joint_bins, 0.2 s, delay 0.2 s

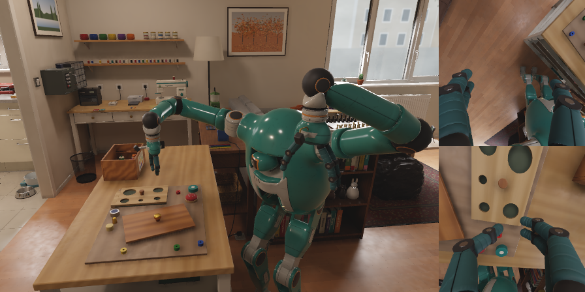R joints 95 96 -66 110 -79 94 -28, 442 -385 127, -5 -7 -100, -41 -91 9, 28, tips 0 -23 145, 12 22 147, -12 22 147. L joints 131 90 -71 99 -62 115 -45, 425 325 335, 0 0 -100, 0 -100 0, 126, tips 0 75 145, 12 -74 147, -12 -74 147. Torso joints 413. Base. Camera 1071 637 662, -67 -66 -34, -70 71 -1

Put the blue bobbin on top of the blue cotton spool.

141 98 120 124 124 128 144 57 128 128 128 128 128 128 128 128 128 128 128 128 128 128 128 128 255 128 128 128 128 128 128 128 128 128 128 128 128 128
